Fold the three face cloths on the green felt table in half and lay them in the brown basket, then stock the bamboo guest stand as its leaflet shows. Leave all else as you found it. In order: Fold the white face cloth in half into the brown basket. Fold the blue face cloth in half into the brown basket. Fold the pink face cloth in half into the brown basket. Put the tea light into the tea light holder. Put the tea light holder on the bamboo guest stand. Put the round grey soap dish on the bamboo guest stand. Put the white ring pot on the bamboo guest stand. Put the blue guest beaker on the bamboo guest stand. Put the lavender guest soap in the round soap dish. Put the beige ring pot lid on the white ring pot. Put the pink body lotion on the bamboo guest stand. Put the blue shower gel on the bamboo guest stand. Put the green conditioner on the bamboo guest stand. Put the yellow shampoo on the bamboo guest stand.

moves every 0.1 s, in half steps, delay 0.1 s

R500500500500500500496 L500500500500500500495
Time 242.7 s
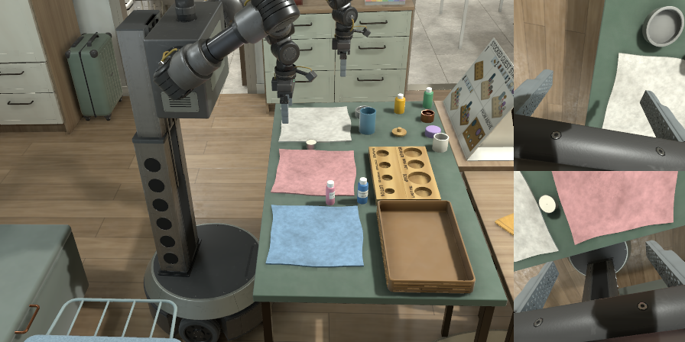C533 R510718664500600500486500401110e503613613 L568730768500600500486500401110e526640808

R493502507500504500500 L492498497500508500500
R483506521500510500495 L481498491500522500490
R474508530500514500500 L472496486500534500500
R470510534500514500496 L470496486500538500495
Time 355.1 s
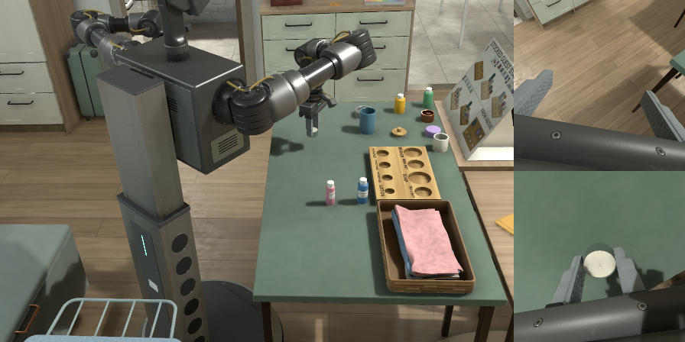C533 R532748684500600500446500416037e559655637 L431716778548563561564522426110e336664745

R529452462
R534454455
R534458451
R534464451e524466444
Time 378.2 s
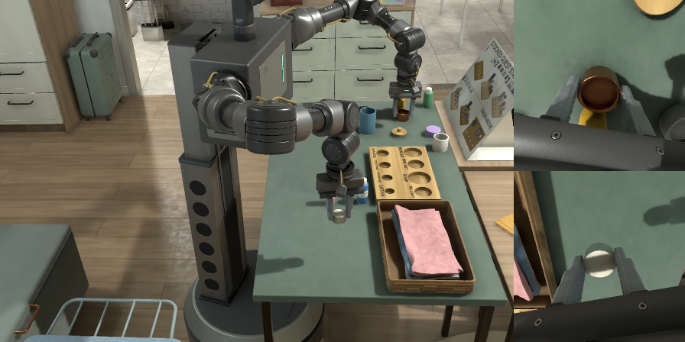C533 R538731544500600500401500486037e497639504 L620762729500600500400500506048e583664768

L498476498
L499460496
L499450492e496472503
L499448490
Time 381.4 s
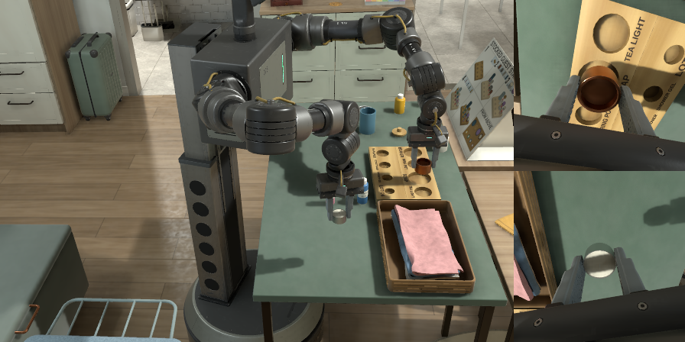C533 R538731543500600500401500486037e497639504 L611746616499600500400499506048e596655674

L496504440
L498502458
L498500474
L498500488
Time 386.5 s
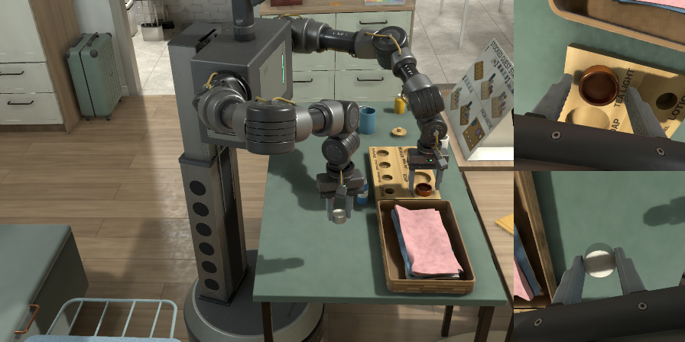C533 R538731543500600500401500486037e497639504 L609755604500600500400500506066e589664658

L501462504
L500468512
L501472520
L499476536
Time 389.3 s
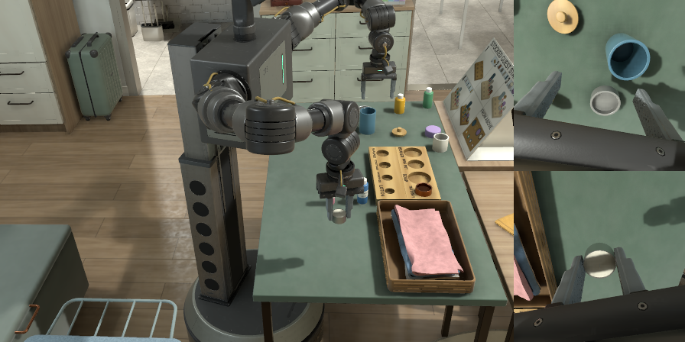C533 R538731544500600500401500486037e497639504 L592736720500600499400500506095e576652774

L475508568e441522553
L479508553e451514539
L483510541e460510532
L490516530
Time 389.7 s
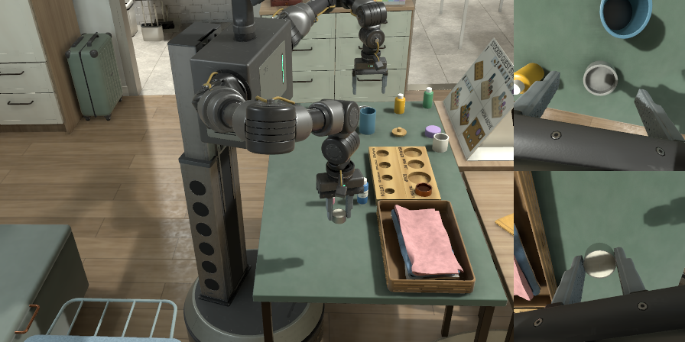C533 R538731544500600500401500486037e497639504 L587738732500600500400500506094e564657785

L493526523
L495540521
L497548519
L496552515
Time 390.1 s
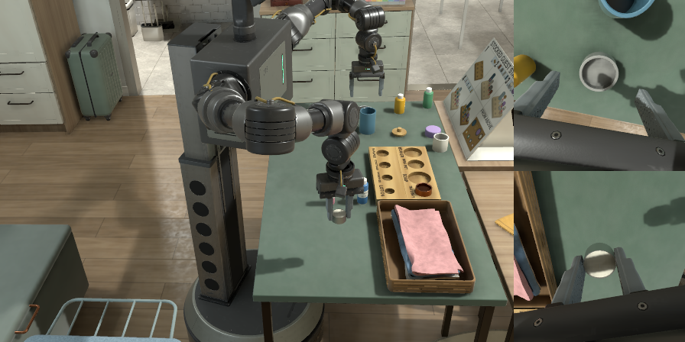C533 R538731544500600500401500486037e497639504 L585744737500600500400500506094e559661789

L495550511
L497540506
L499528504e500514502
L500514502e500512502
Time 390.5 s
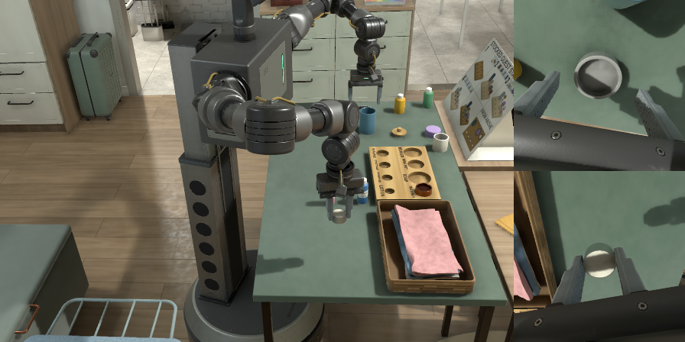C533 R538731544500600500401500486037e497639504 L585753739500600500400500506094e559664789

hold
hold
hold
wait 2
L500508500
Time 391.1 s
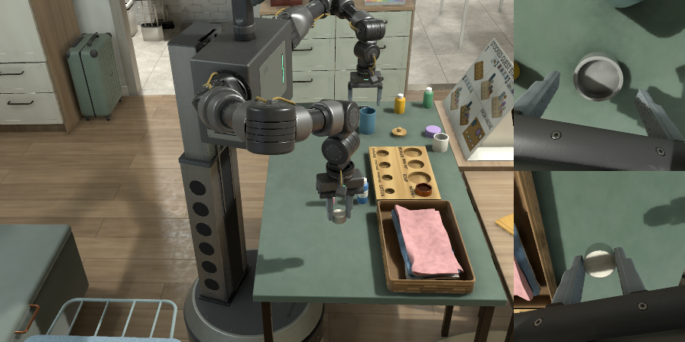C533 R538731544500600500401500486037e497639504 L585754739500600500400500506094e559666790

L500516500500500500496
L500526500
L502532500500500500495
L502530500500500500496
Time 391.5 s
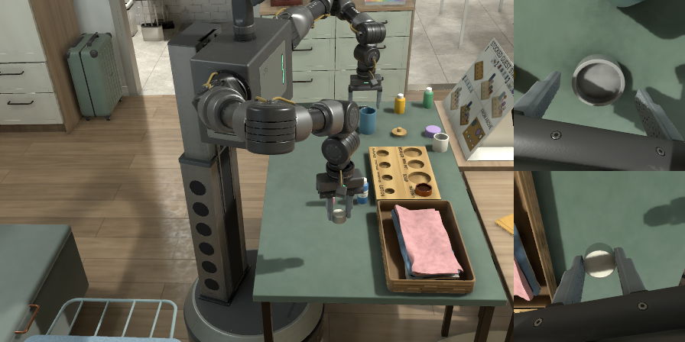C533 R538731544500600500401500486037e497639504 L585758740500600500400500506089e560666789

L500522500
L500510500
hold
L500500500
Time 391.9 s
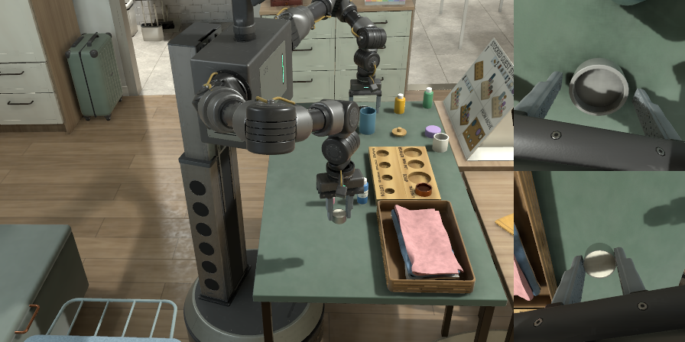C533 R538731544500600500401500486037e497639504 L585762740500600500400500506088e561667788

hold
hold
L500500500500500500495
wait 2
L500498500500500500495
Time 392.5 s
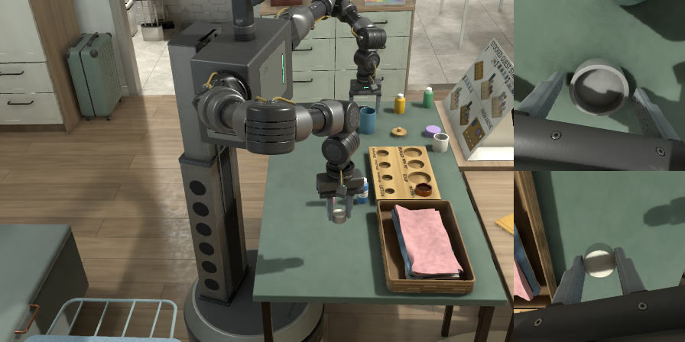C533 R538731544500600500401500486037e497639504 L585762740500600500400500506083e561667788

hold
L500500500500500500495
hold
L500500500500500500495
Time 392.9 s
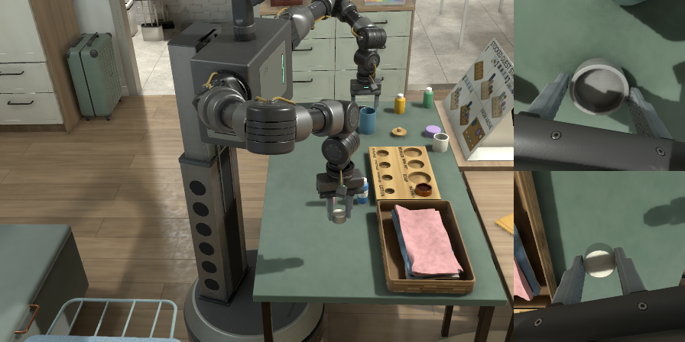C533 R538731544500600500401500486037e497639504 L585762740500600500400500506073e561667788

hold
L500500500500500500495
hold
hold
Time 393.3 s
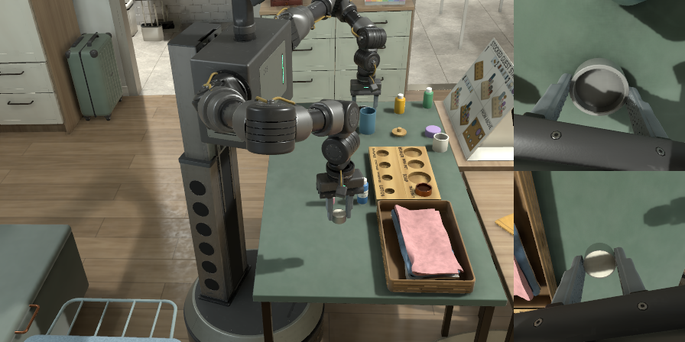C533 R538731544500600500401500486037e497639504 L585762740500600500400500506067e561667788

hold
L500500500500500500495
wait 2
L500486500
L502472498
L503454495
L505442495
L507440495
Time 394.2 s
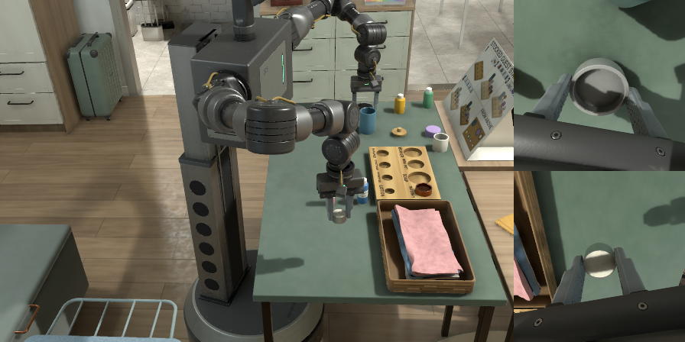C533 R538731544500600500401500486037e497639504 L586757739500600500400500506067e560666789

L509448493
L512458488
L516468482
L522474471
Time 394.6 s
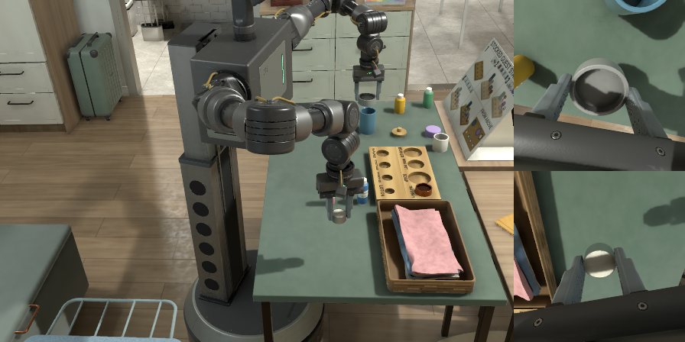C533 R538731544500600500401500486037e497639504 L588747738500600500400500506067e560664789

L526476458
L531476447
L534478441
L535480434e557462444
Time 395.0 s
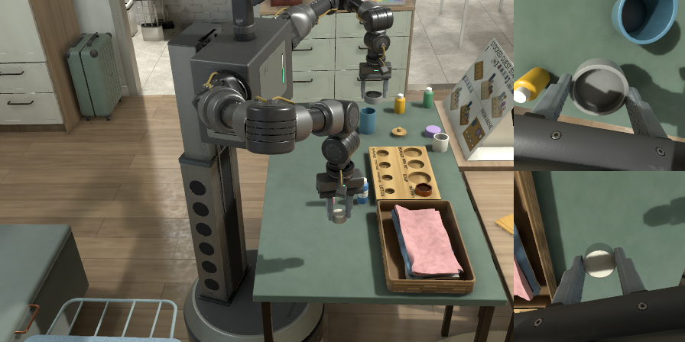C533 R538731544500600500401500486037e497639504 L593742730500600500400500506067e568659782

L537482430e556460440
L534484429e554464436
L532488425e553470430
L528492425e547478433
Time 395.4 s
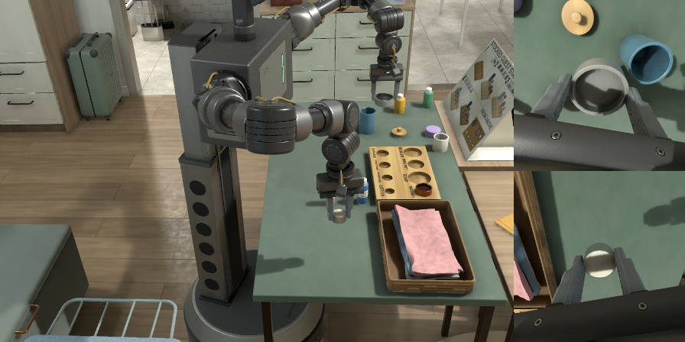C533 R538731544500600500401500486037e497639504 L600738716500600500400500506067e580651770

L526494428e543482433
L520496427e539486434
L516498425e537488432
L513502417e538492424
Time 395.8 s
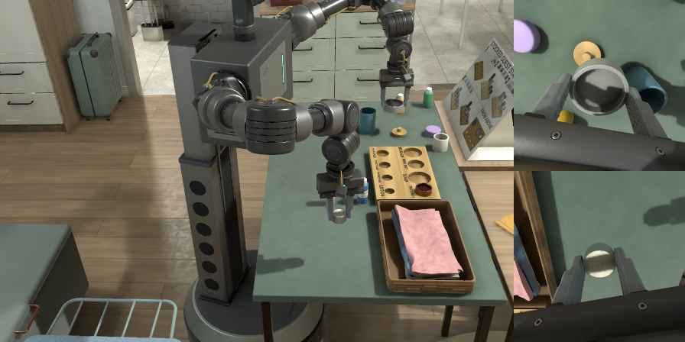C533 R538731544500600500401500486037e497639504 L605737701500600500400500506067e589647755

L514502411e537492416
L511504406
L510504402
L508504400
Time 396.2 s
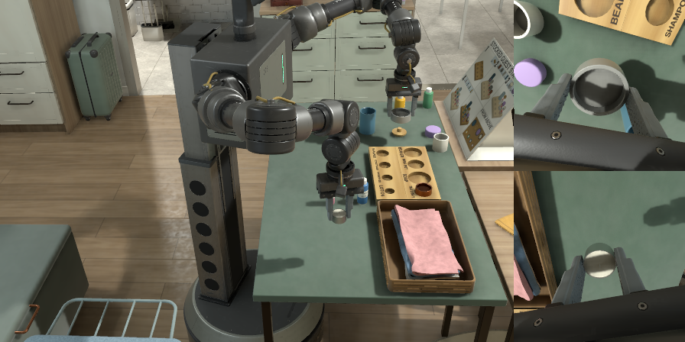C533 R538731544500600500401500486037e497639504 L608738684500600501400500506067e596646738

L508506402
L508506400
L507508402e511504404
L505508404e505504406
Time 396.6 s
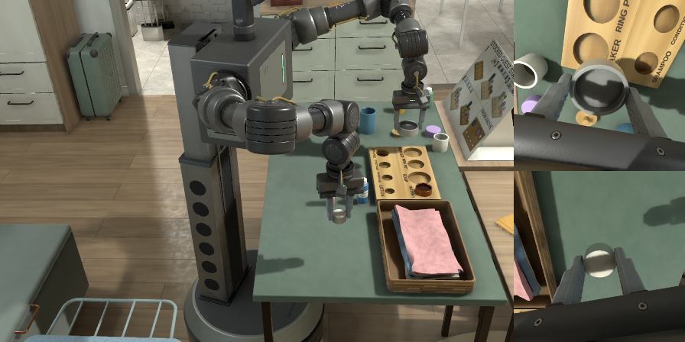C533 R538731544500600500401500486037e497639504 L609739663500600501400500506067e601647719

L505508406e501506409
L504508415e499512417
L503510421e495510424
L503512433e493510434
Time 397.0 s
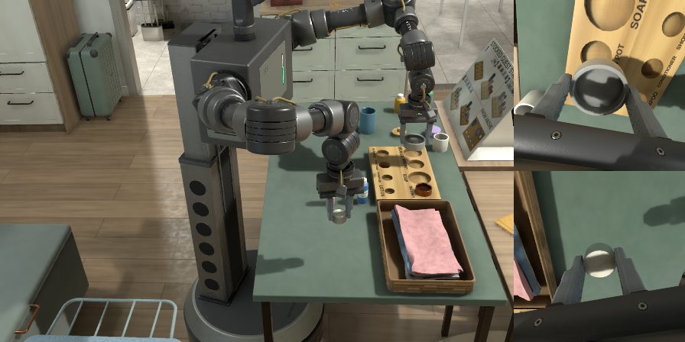C533 R538731543500600500401500486037e497639504 L610741644500600501400500506067e601648700

L502510441
L501514447
L500518454
L500522458
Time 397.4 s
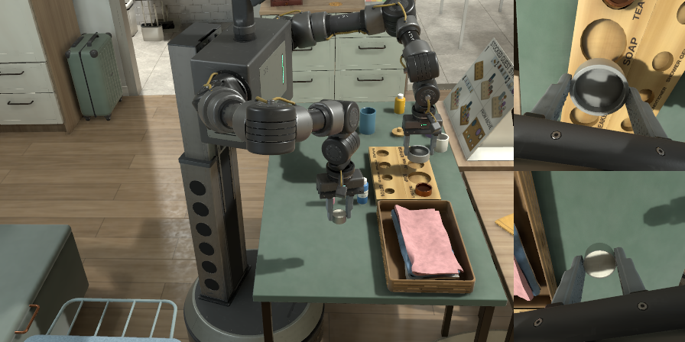C533 R538731543500600500401500486037e497639504 L611744632500600500400500506067e600651687

L501524464
L500520472
L501514480
L501508490
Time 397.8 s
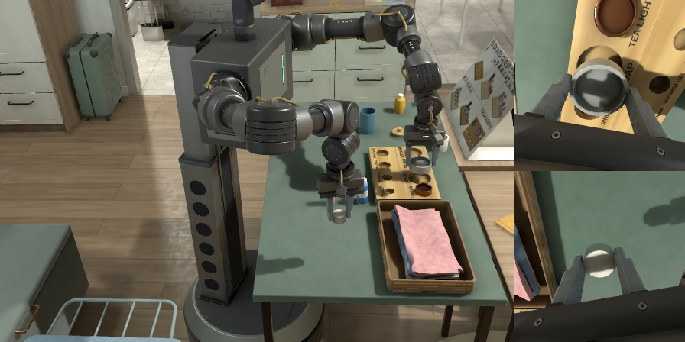C533 R538731543500600500401500486037e497639504 L611748624500600501400500506067e598655679

hold
hold
hold
hold
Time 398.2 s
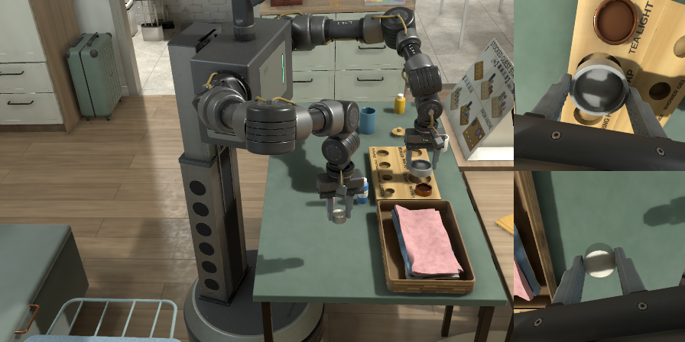C533 R538731543500600500401500486037e497639504 L611750623500600500400500506067e598656677

L500504500
L498510500
L498516502
L500518502
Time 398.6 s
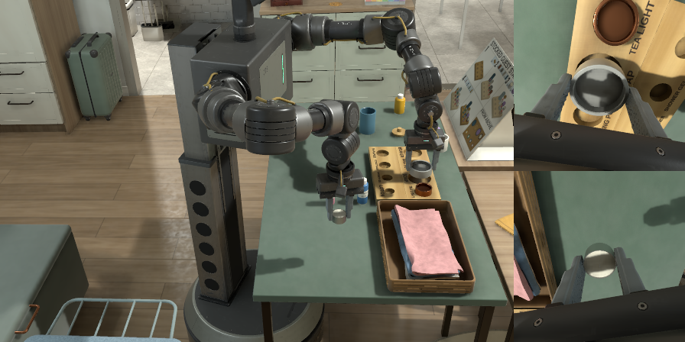C533 R538731543500600500401500486037e497639504 L611751623500600500400500506067e598657677

L500518502
L498516500
L498514500
L500514500
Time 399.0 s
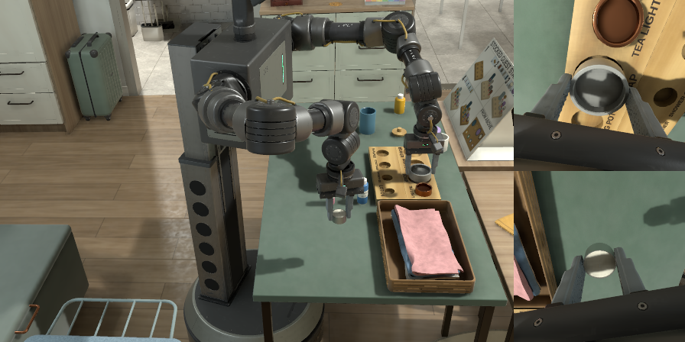C533 R538731543500600500401500486037e497639504 L611755623500600500400500506067e598660677

L500510500
L500506500
L500502500
hold
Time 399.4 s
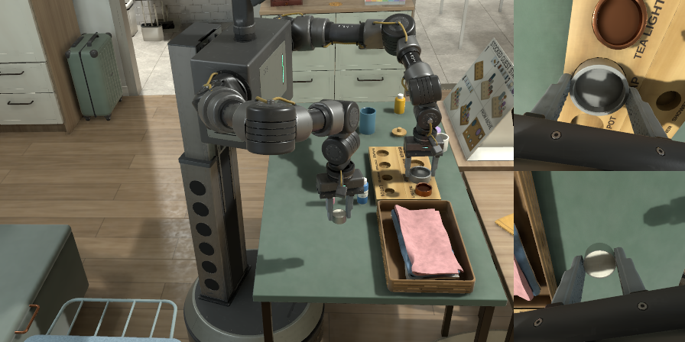C533 R538731543500600500401500486037e497639504 L611757623500600500400500506067e598661677

hold
L500502500
L500506500
L498510500
L498510500
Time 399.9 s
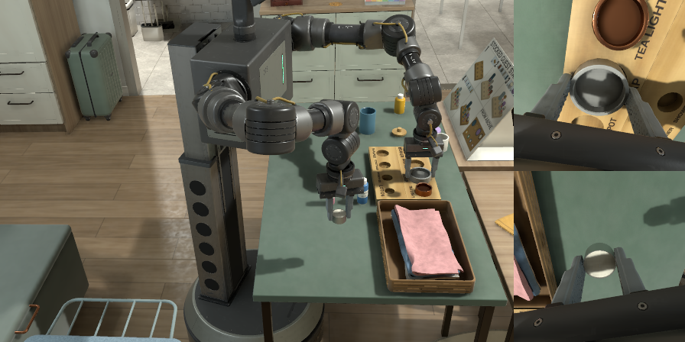C533 R538731543500600500401500486037e497639504 L611758623500600500400500506067e598662677

L500508500
L500506500
hold
hold
L500502500500500500510
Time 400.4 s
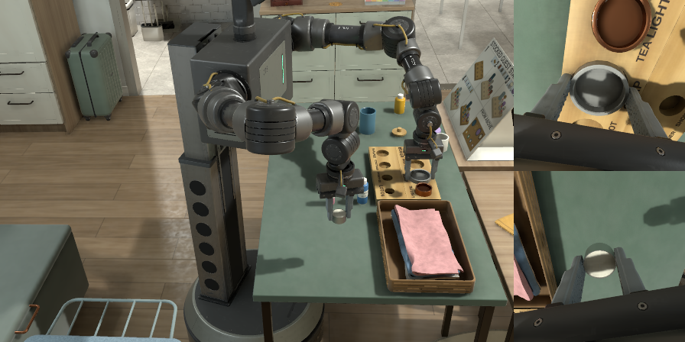C533 R538731544500600500401500486037e497639504 L611759623500600500400500506067e598663676

L500500500500500500517
hold
hold
hold
hold
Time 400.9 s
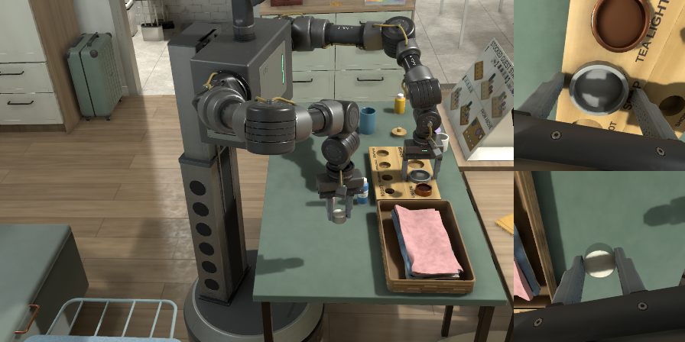C533 R538731543500600500401500486037e497639504 L611759623500600500400500506084e598663676

hold
L500492502
L500482502
L500468502
L500462502e499468504
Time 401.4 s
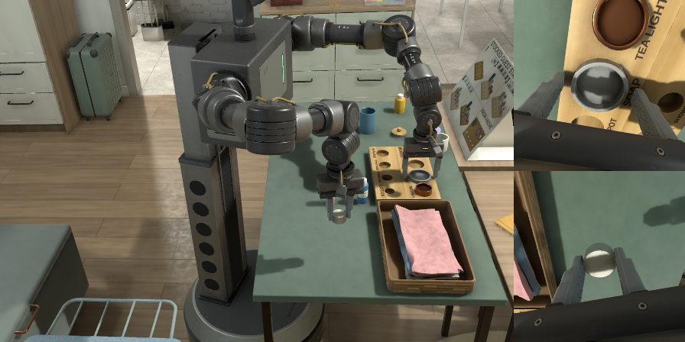C533 R538731543500600500401500486037e497639504 L611757623500600500400500506084e598662677

L501462504
L503464506
L506472511
L511476519
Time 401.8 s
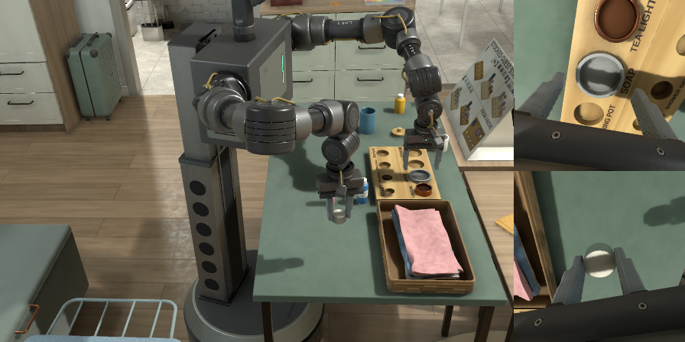C533 R538731543500600500401500486037e497639504 L611750624500600500400500506084e598656678

L517482532
L526482543500500500497
L534484554
L537486561
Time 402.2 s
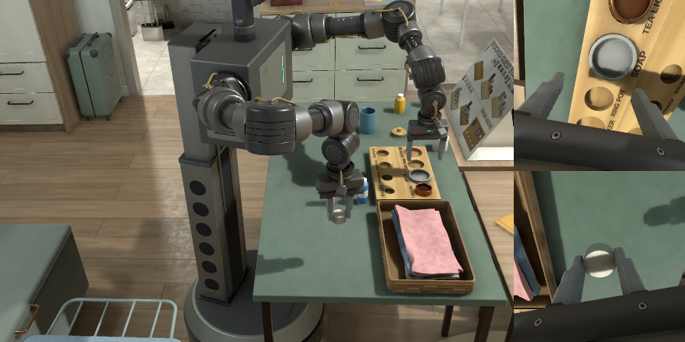C533 R538731543500600500401500486037e497639504 L615746630500600500400500506084e599653684

L540486569
L542488571500500500497e506482558
L542488571
L540490569
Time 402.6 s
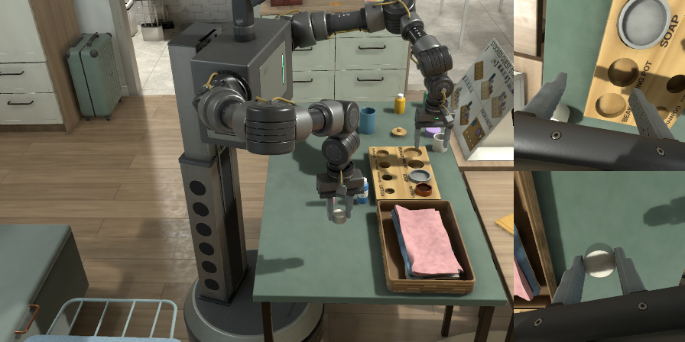C533 R538731544500600500401500486037e497639504 L624743644500600500400500506078e601651695

L537494563
L535498560
L532502556
L530504552
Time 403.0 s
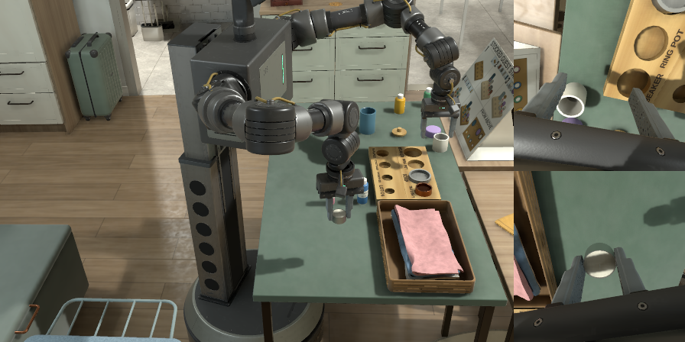C533 R538731544500600500401500486037e497639504 L631742657500600500400500506078e602649705

L530510552
L530514552
L527518547
L524516543
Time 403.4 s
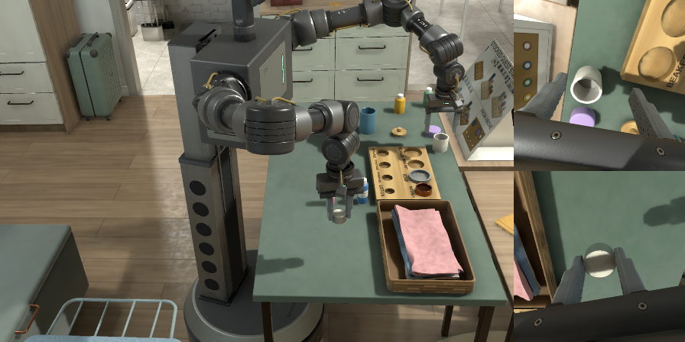C533 R538731544500600500401500486037e497639504 L637744667500600500400500506078e602651712

L517514532
L511510523e499500510
L505504509
L503500504
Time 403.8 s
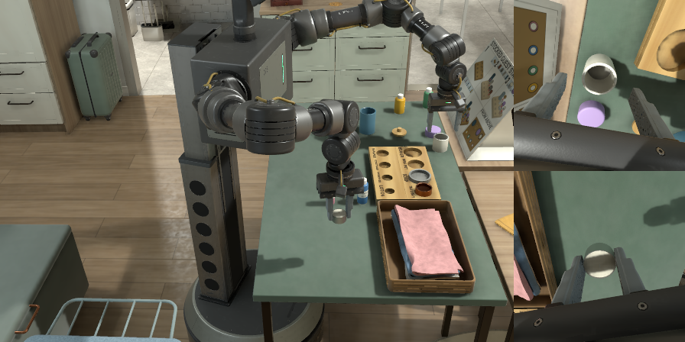C533 R538731544500600500401500486037e497639504 L641747673500600500400500506078e602653715

hold
hold
L498508500
L498516498500500500496
L498528498
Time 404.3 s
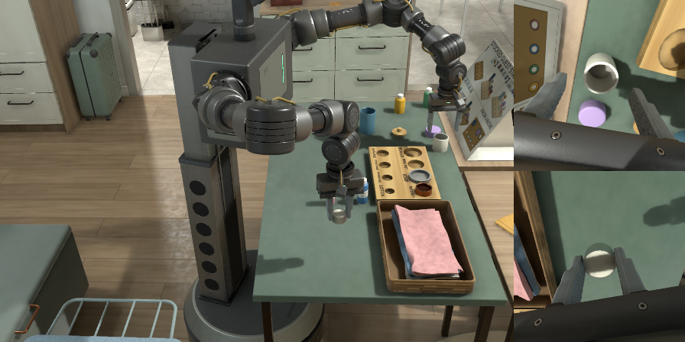C533 R538731544500600500401500486037e497639504 L641747673500600500400500506078e602653715

L500536498500500500495
L500542500500500500497
L500542500500500500497
L500534500
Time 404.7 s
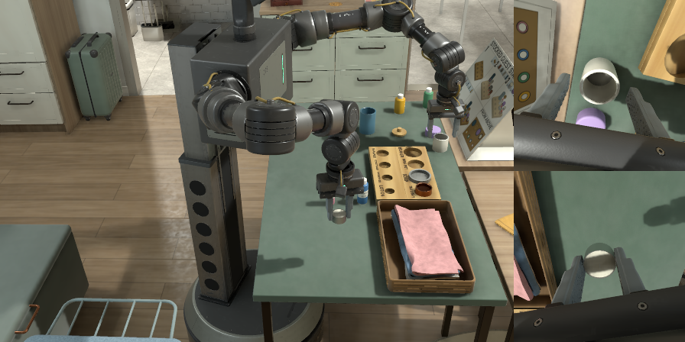C533 R538731543500600500401500486037e497639504 L640754673500600500400500506071e603657714

L498524500
L500510500
hold
L500500500
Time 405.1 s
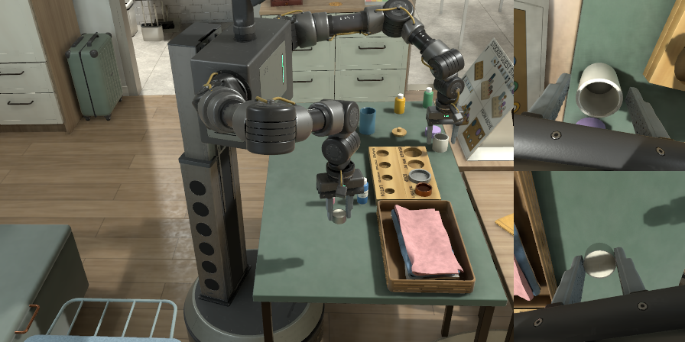C533 R538731544500600500401500486037e497639504 L640759673500600500400500506070e603661713

hold
hold
L500500500500500500495
hold
hold
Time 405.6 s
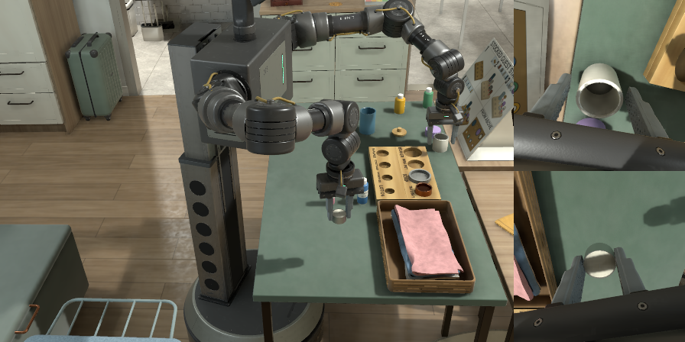C533 R538731544500600500401500486037e497639504 L640760673500600500400500506065e603661713

L498500500500500500495
hold
L500500500500500500495
hold
